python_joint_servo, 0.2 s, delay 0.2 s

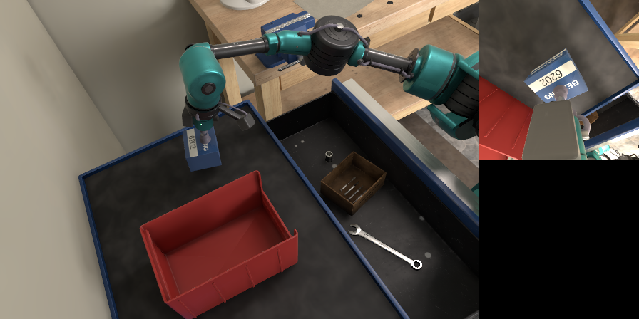R joints 146 42 -110 39 -81 91 -151, 598 -384 1036, 20 -10 -98, -56 -83 -3, 0. Torso joints 352. Camera 664 165 1656, -14 -59 -79, -89 42 -15
arm.servo_j([2.543, 0.737, -1.917, 0.680, -1.414, 1.595, -2.638])
arm.gripper.move(0.000)
torso.move(0.352)

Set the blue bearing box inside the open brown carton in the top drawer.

arm.servo_j([2.716, 0.934, -1.911, 1.223, -1.456, 1.722, -2.098])
